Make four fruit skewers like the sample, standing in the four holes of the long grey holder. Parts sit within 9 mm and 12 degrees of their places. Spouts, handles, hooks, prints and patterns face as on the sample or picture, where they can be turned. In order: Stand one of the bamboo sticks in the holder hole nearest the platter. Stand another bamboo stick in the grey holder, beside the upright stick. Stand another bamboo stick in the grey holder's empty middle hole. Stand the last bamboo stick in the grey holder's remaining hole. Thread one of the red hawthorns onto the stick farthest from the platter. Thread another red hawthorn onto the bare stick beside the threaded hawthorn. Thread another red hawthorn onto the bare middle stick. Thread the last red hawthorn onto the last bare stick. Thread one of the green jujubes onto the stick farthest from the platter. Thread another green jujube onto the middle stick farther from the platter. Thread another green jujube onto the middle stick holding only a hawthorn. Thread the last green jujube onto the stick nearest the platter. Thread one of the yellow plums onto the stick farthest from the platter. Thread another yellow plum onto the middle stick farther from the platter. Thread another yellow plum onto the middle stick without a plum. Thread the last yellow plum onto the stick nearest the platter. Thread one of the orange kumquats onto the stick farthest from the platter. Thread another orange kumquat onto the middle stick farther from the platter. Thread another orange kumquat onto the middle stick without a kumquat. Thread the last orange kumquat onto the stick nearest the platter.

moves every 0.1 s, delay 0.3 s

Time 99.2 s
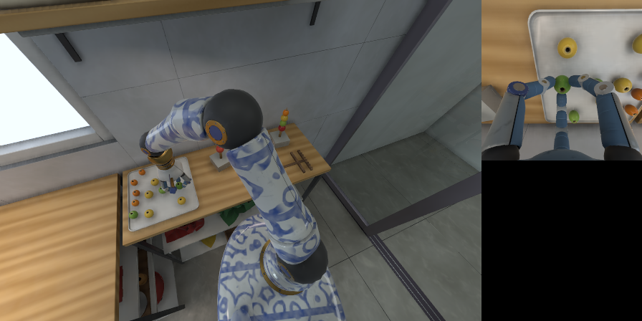C554 R437658336500600500401500514024t500480646i519510646m483509646e497549307

R532461517498496500500
R533462519498495500500i491495496
R533463521499495500500
R534465523499494500500
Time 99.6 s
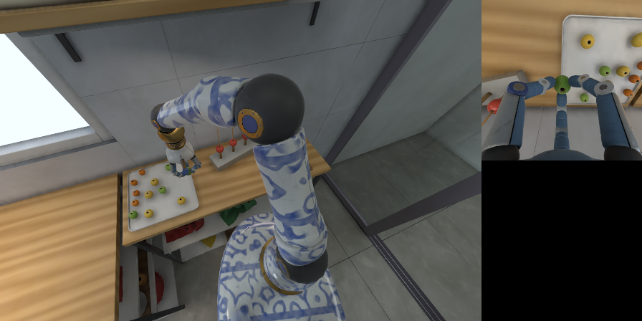C554 R450640343497600499401498510024t500480646i519510646m484509646e510540303

R535467524499493500500
R536470526499493500500
R536473528500493500500
R536477530500492500500
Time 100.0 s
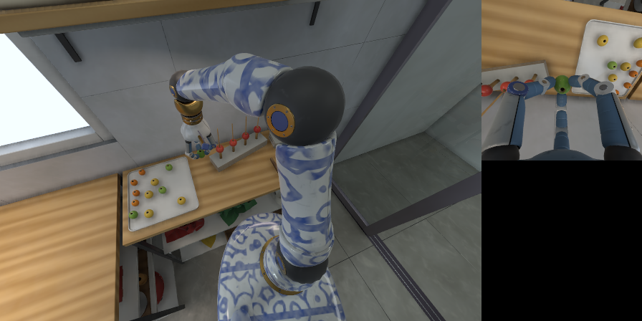C554 R464624352497600497400497501024t500480646i519510646m484509646e519536299

R537480532500491500500
R537485534500491499500
R536490536501491499500
R537494538501491499500
